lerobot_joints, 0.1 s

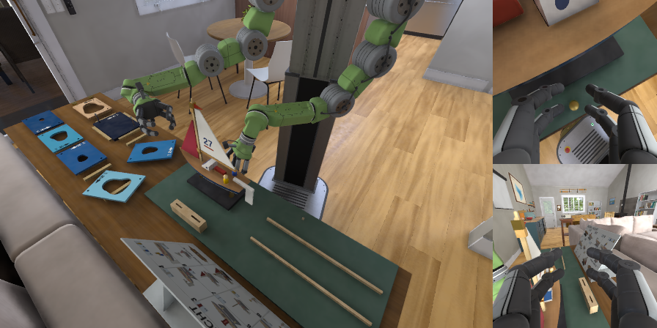R joints 49 17 46 19 138 -141 46, 537 -366 1026, 48 88 -7, 88 -48 -1, 36, tips 18 -26 146, 18 26 146, -18 26 147, -18 -25 147. L joints -51 0 22 71 20 -81 120, 412 -191 771, 30 -30 -91, -70 -71 0, 32, tips 19 23 147, 18 -24 147, -18 -24 147, -18 24 147. Torso joints 743. Base. Camera 991 135 1452, -65 -30 -70, -41 91 -1
{"right_j1.pos": 49.0, "right_j2.pos": 16.8, "right_j3.pos": 46.1, "right_j4.pos": 19.0, "right_j5.pos": 137.9, "right_j6.pos": -141.4, "right_j7.pos": 45.6, "right_grip.pos": 28, "right_thumb_x.pos": 18.5, "right_thumb_y.pos": -26.0, "right_thumb_z.pos": 146.4, "right_index_x.pos": 18.4, "right_index_y.pos": 25.9, "right_index_z.pos": 146.4, "right_middle_x.pos": -18.4, "right_middle_y.pos": 25.9, "right_middle_z.pos": 146.5, "right_ring_x.pos": -18.4, "right_ring_y.pos": -25.5, "right_ring_z.pos": 146.8, "left_j1.pos": -50.7, "left_j2.pos": 0.1, "left_j3.pos": 21.9, "left_j4.pos": 71.2, "left_j5.pos": 20.4, "left_j6.pos": -80.9, "left_j7.pos": 119.7, "left_grip.pos": 25, "left_thumb_x.pos": 18.6, "left_thumb_y.pos": 23.5, "left_thumb_z.pos": 146.8, "left_index_x.pos": 18.4, "left_index_y.pos": -24.3, "left_index_z.pos": 146.8, "left_middle_x.pos": -18.4, "left_middle_y.pos": -24.3, "left_middle_z.pos": 146.5, "left_ring_x.pos": -18.4, "left_ring_y.pos": 24.3, "left_ring_z.pos": 146.5, "t1.pos": 742.7, "forward.pos": 0.0, "left.pos": 0.0, "turn_left.pos": 0.0}

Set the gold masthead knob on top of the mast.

{"right_j1.pos": 49.0, "right_j2.pos": 16.7, "right_j3.pos": 46.3, "right_j4.pos": 19.1, "right_j5.pos": 137.9, "right_j6.pos": -141.4, "right_j7.pos": 45.6, "right_grip.pos": 28, "right_thumb_x.pos": 18.5, "right_thumb_y.pos": -25.3, "right_thumb_z.pos": 146.4, "right_index_x.pos": 18.4, "right_index_y.pos": 26.7, "right_index_z.pos": 146.4, "right_middle_x.pos": -18.4, "right_middle_y.pos": 25.8, "right_middle_z.pos": 146.6, "right_ring_x.pos": -18.4, "right_ring_y.pos": -25.1, "right_ring_z.pos": 146.2, "left_j1.pos": -50.7, "left_j2.pos": 1.0, "left_j3.pos": 21.0, "left_j4.pos": 69.9, "left_j5.pos": 19.8, "left_j6.pos": -79.2, "left_j7.pos": 119.1, "left_grip.pos": 20, "left_thumb_x.pos": 18.5, "left_thumb_y.pos": 21.4, "left_thumb_z.pos": 146.8, "left_index_x.pos": 18.4, "left_index_y.pos": -21.3, "left_index_z.pos": 146.8, "left_middle_x.pos": -18.4, "left_middle_y.pos": -22.3, "left_middle_z.pos": 146.5, "left_ring_x.pos": -18.4, "left_ring_y.pos": 22.3, "left_ring_z.pos": 146.5, "t1.pos": 742.6, "forward.pos": 0.0, "left.pos": 0.3, "turn_left.pos": 0.0}
